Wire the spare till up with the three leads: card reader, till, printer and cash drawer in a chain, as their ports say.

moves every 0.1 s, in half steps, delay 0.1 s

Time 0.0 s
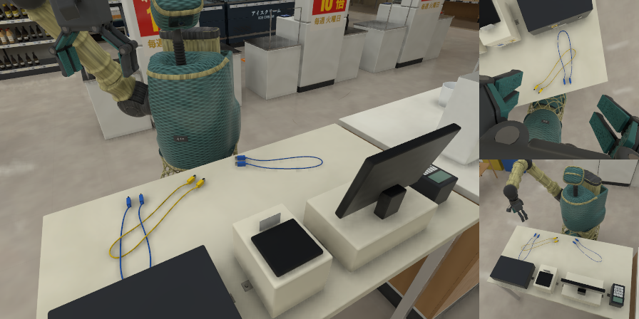C536 R434545389500600501401500510112e354511475

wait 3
Re496490499
Re494484498
R502502501e491480499
Re492478497
Re491474499
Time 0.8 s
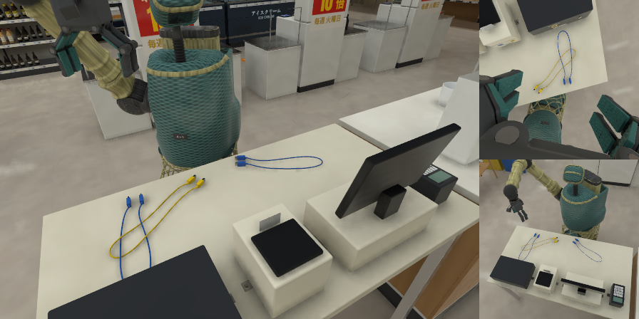C536 R434545389500600500400500510112e353506475

Re490472497
R500500500e491470496
Re489468495
Re489466495
Re489464495
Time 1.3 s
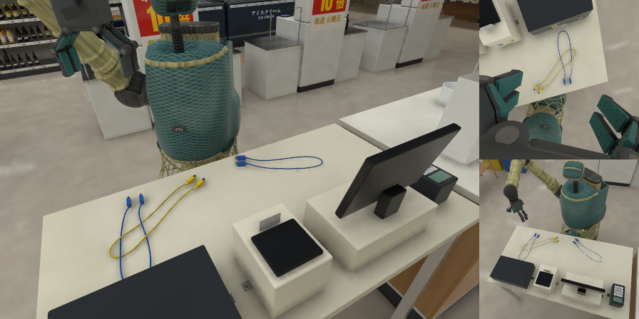C536 R434545389500600501400500510112e350498474

Re491464496
Re492466494
Re492466494
Re492466494
Re493466493
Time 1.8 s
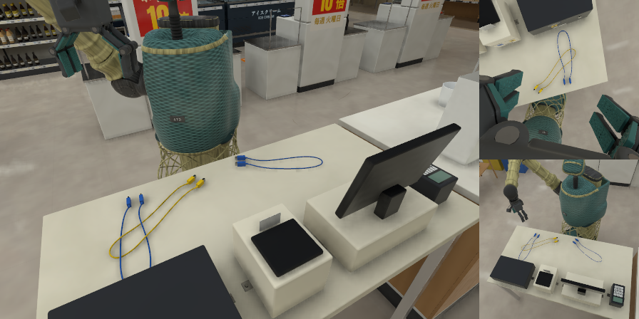C536 R434545389500600500401500510112e348488472

Re493466493
Re493466493
Re495470494
R500498500e496476495
Re496480495
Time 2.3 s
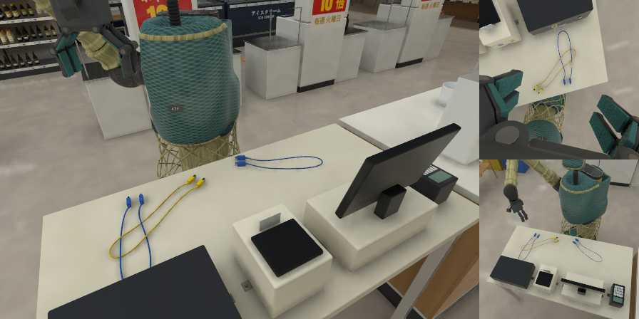C536 R434545389500600501401500510112e346480471

Re498482496
hold
Re498492499
hold
hold
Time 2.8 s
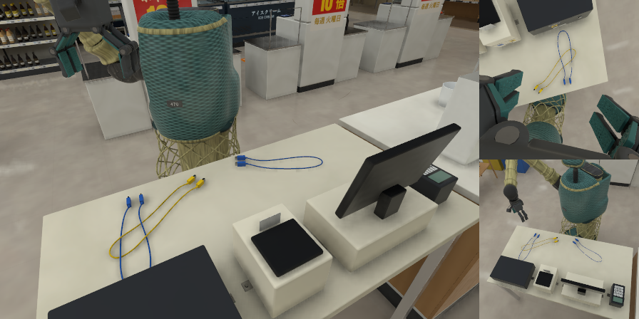C536 R434545389500600501401500510112e346477470

hold
hold
B499500502
B494500510
R502498501 B487500523
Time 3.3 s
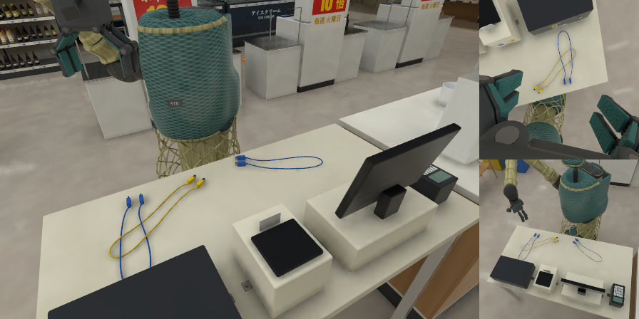C536 R436545390500600501400500509112e347477470

R505496504 B479499538
B472499551
R506500502 B466498560
B462498568
R502498504 B460497571
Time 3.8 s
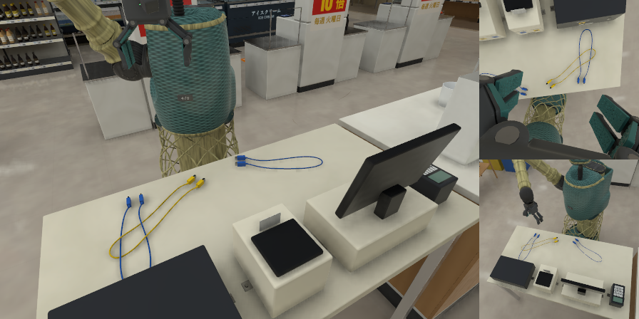C536 R468545407500600501401500489112e365477468

B460497572
B461497569
B463498563
R498500499 B468498554
B475499544
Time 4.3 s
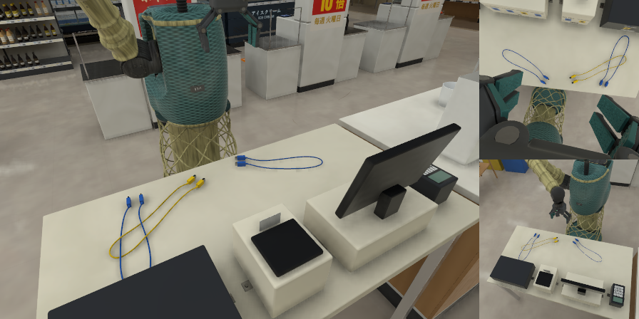C536 R502545438500600500407500464112e387477471

R500502497 B482499531
R498502496 B490499517
R495500496
hold
R500500497
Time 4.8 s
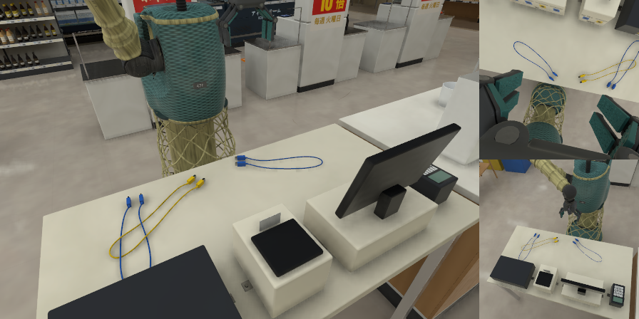C536 R508545446500600500409500459112e391477473

hold
hold
hold
hold
R501524506498502499497 B500500500
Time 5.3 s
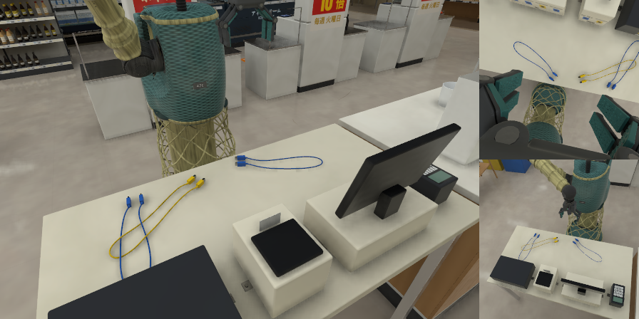C536 R508545446500600500409500459112e391477472

R502552511497506500490
R504582515497512500500e510502497
R505604516496520499494e515504496
R505618521496530499500e526498502
R504622522496538499494e540492509
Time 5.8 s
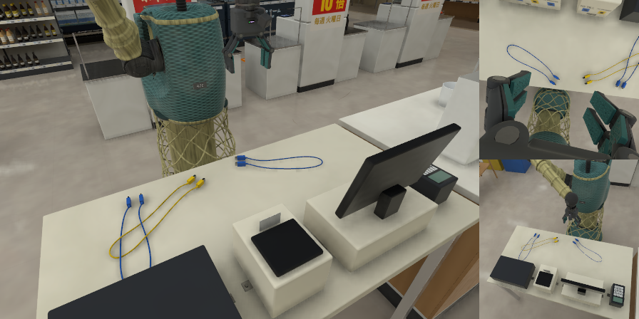C536 R509568450500600497403499474096e396477472

R505622524496548499500e554488517
R505622524496556499494e570488526
R504618522496564499500e581488532
R502614521497570500495e591492534
R501606518497572500500e597496536
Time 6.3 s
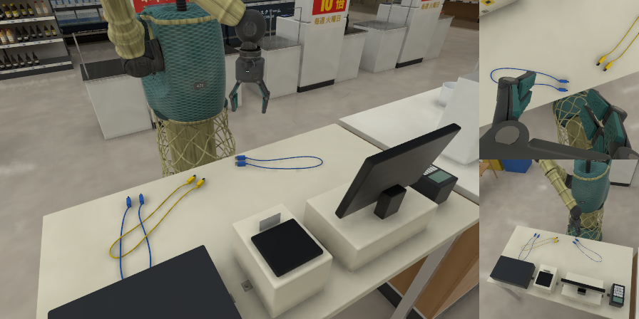C536 R510602456497600494404498529077e416474479

R503598517497572500496
R503592517499570502500
R504588515500572500497e593516528
R502584514500572500500e587522523
R501580513500570500496e582524523
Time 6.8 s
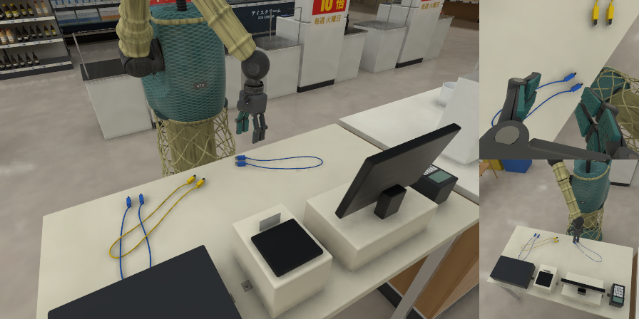C536 R510627460492600497445498583069e443477488

R502572514500568500500e576526521
R503564512500564500500e567528517
R501552508499552502500e551524512
R501536506498536499500
R499516504498518499500
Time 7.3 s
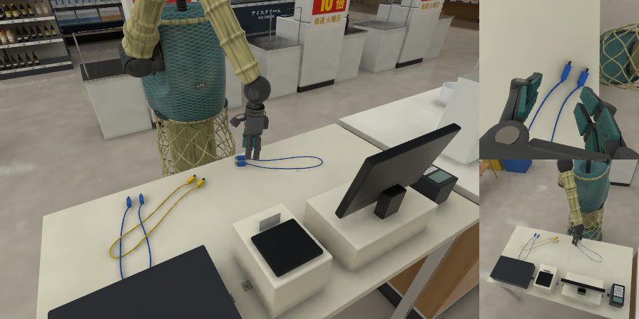C536 R511643463491600501495498600065e459484492

hold
hold
hold
R498514499500498500480
R497530500502498501469e509520477
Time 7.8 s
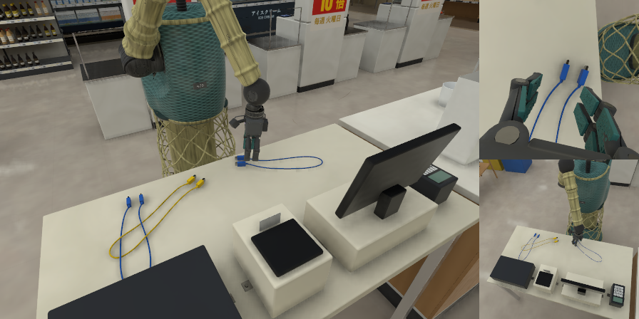C536 R511645463491600501497499600062e460485492

R496540499e513526472
R496540499e519524481
R496534502e520520490
R498526503498500499484e515516493
R498514503e505510494
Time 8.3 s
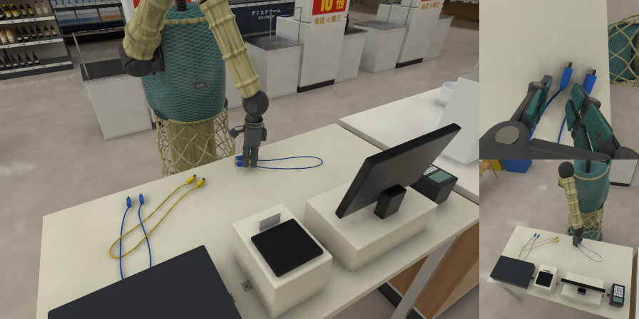C536 R510655463491600502496498600022e464491487

R498504506500500500500e496502495
Re495500496
hold
hold
R500500500500500500482
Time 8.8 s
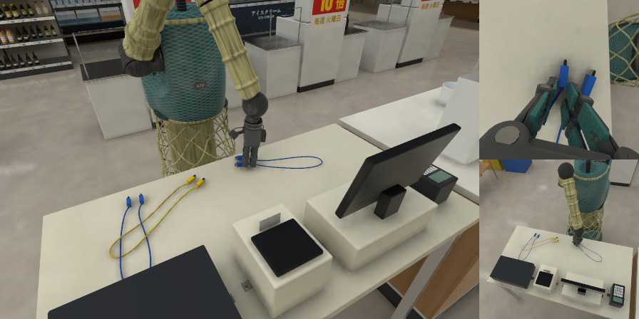C536 R509655464491600502496498600018e464491487

hold
hold
hold
hold
hold
R500476500
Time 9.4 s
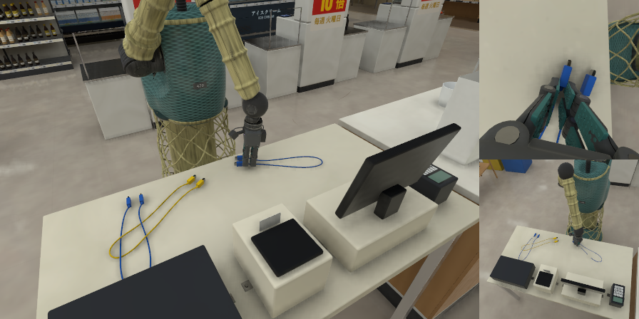C536 R509655464491600502496498600011e464491487

R507452500497496500500
R529448501493478500500e484472523
R555458503487456498500e490486510
R579474500482442494500e503500502
R592488500480436490500e513510499
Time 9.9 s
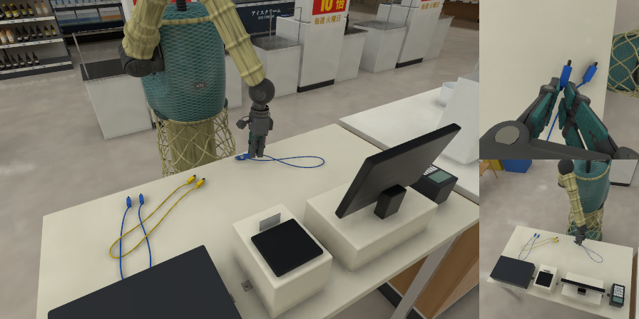C536 R520644464494599490468507594011e461486490

R596494501478434486500e514516491
R600496501479432482500e516516495
R603496501479432478500e516516492
R605498502480436476500e512522484
R594498499484444474500e512522484
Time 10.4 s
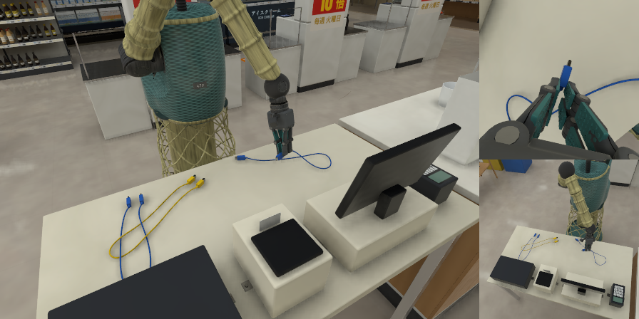C536 R548643464521594475423532555011e465492487

R584498500489452475500e513518489
R576498501490458476500e511522481
R572500503493462475500e490538443
R568500502496466475500e466562401
R566498498496468475500e454578380
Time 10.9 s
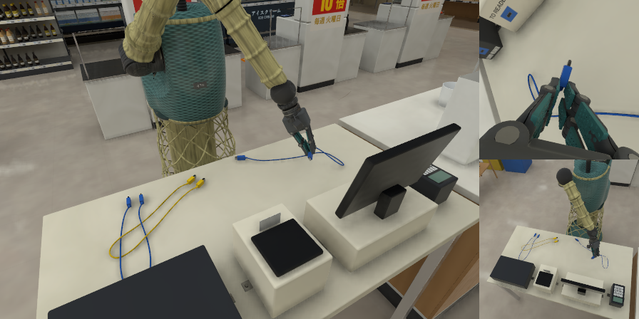C536 R569643465550584481418553520011e464501475

R570498496497468473500e452596376
R580500499498464469500
R590502499500462466500
R591502494503464462500
R588502495505466462500
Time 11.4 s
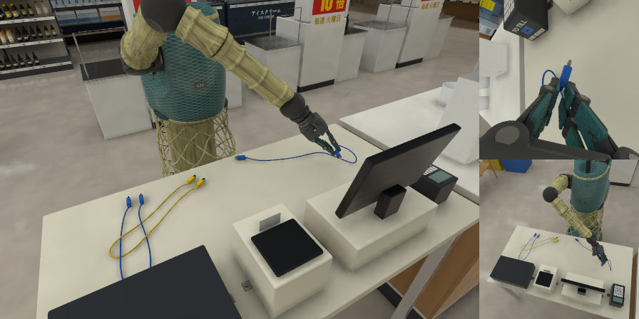C536 R591643465574567501433574494011e454532446

R587502496507468463500
R587504496510472463500
R587506496511474461500
R584508494513476462500e521650491
R577520489512480467500e542618513
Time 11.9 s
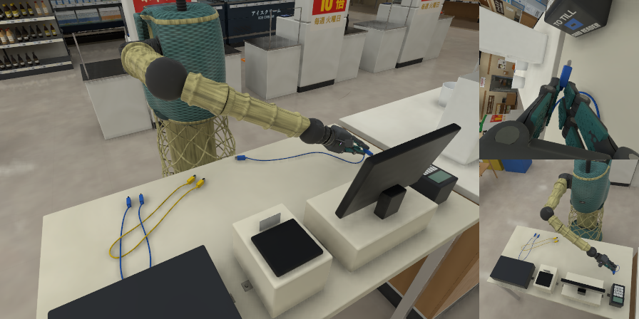C536 R615643463588538528464592487011e456571436

R571532487511486471500e556592528
R550534479509492481500e550556529
R526528474
R507516483
R501504496
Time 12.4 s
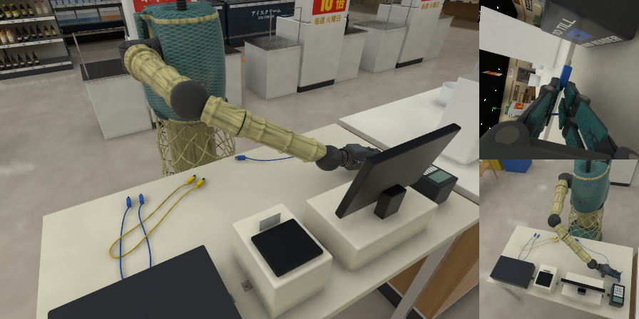C536 R626650459590524536478597490011e466584442

hold
hold
R504500491504500491500
R507500480509500481500
R505502476511500478500
R504498478511502478500
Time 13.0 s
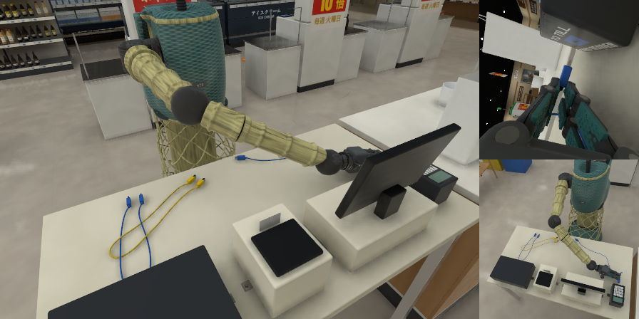C536 R627650456592515537486599494011e465593442

R503498482509502481500
R503500485508500486500
R505500489504500491500e503530507
R506500495e504514505
R506498495e506502505
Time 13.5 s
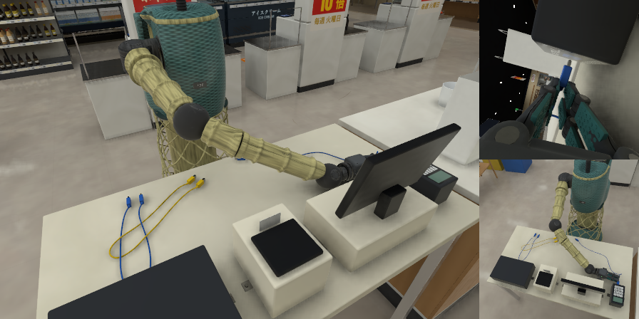C536 R629650452593501537499600501011e465603443

R508498496e508498506
R507498493e504500505
R505498489
hold
hold
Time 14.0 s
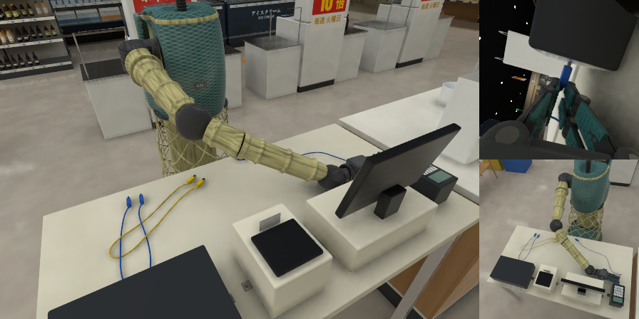C536 R630650451593501537499600501011e467602444

hold
R504500491
R505500486
R506500482
R507500480
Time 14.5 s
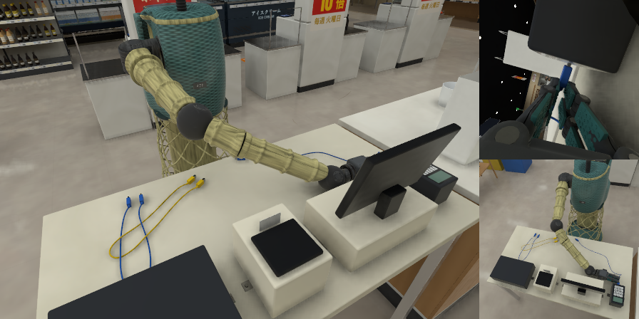C536 R630650450593500538499600501011e468602445

R509500477
R508500479
hold
R508500479
hold
hold
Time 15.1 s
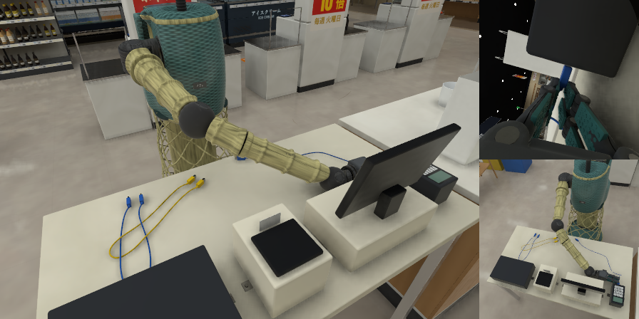C536 R630650449592500539499600501011e469602446

R501498491
R497498500
R496498502
hold
hold
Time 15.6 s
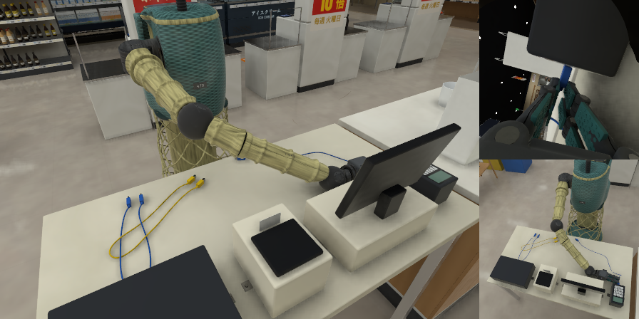C536 R630650449593501537499600501011e468602445

R499498502500500500500
hold
hold
hold
R500498500
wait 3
R499500502500500500517
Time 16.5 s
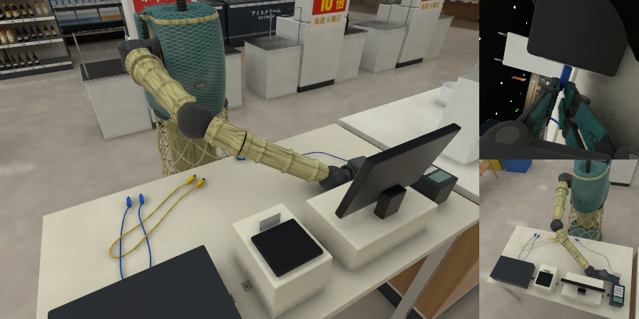C536 R630650449593501537499600501011e468602445

hold
R500500500
hold
R496498499499500502500
R480498498496500505500
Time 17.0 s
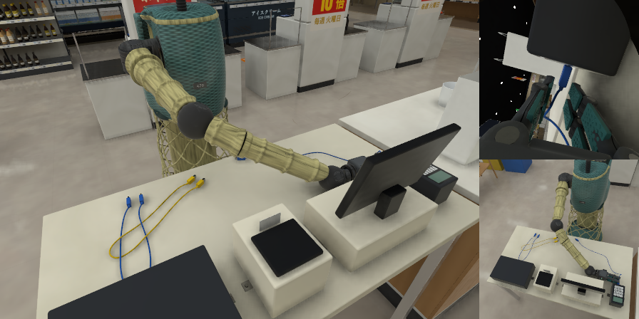C536 R630650450593501537499600501028e467601444

R462496495493500513500e467456471
R460490493490500527500e467416471
R465482497485500538500e492370484
R472470504483498540510e508348503
R475454514487498535500e516344519
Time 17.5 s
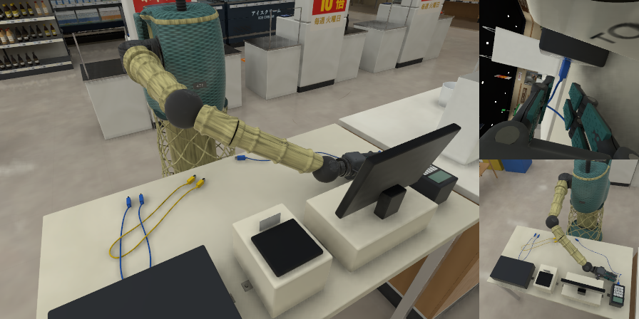C536 R621647448590524535477597492028e462576439

R476442520489500532521e521338535
R474428523489500529500e519334549
R476418530490498527500e520340561
R481420533491498523510
R483426530492500521500
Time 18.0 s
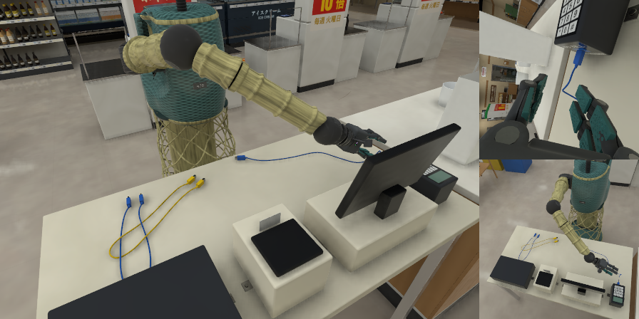C536 R615629454580550532453587483053e466536452

R484436528493500520504
R489448522494498515500e531404590
R491466516496498512500e531430580
R495482506e519464546
Re507490515
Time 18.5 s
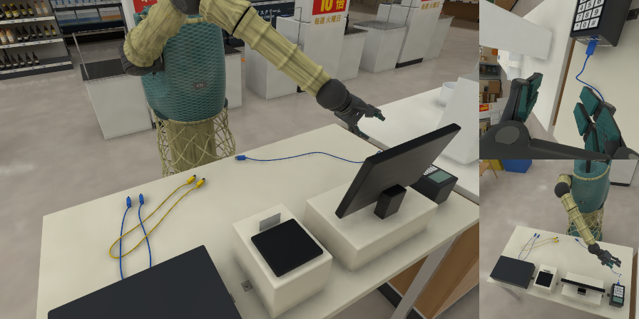C536 R611615460573562529442578478064e472513471

hold
hold
hold
R500498500500502500500
R501496496501504498500
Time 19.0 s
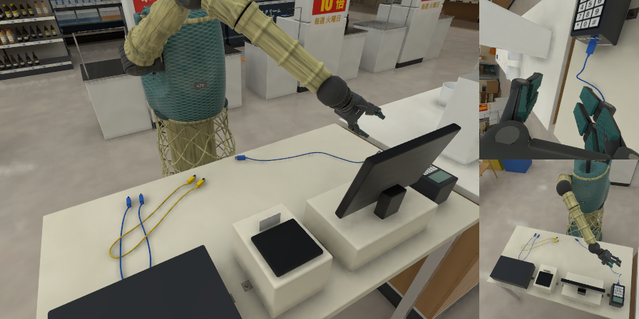C536 R611615460573562529442578478064e472513471

R500492493501508498500
R498488489504514498500e494486505
R495484486506520499500e491482506
R493484483506524499500e486480505
R490482476507526497500e484478505
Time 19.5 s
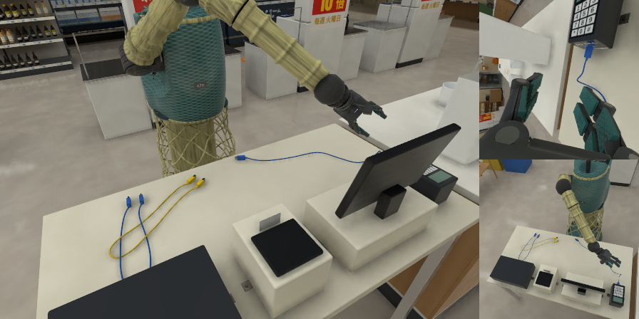C536 R610612457576561522440579488064e470510472

R484482471508530499500e481474506
R478482469509536501500e477470508
R469484468510538503500e476468510
R462488467514542505500
R453490463514544508500
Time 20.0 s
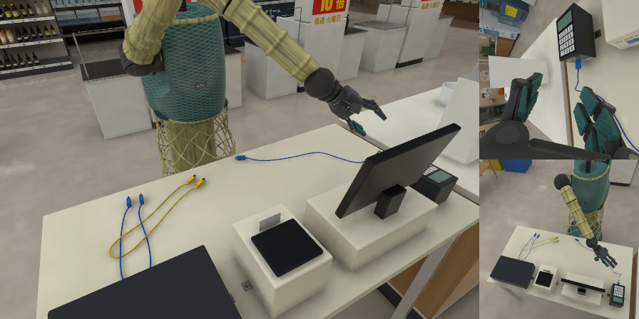C536 R604608448580560502441579515064e463502473

R441496465513546509500e473462517
R431500469513546512500e473458520
R416508476517550517500e471458523
R407510485518550520500e466458520
R399516496518548523500e464464516
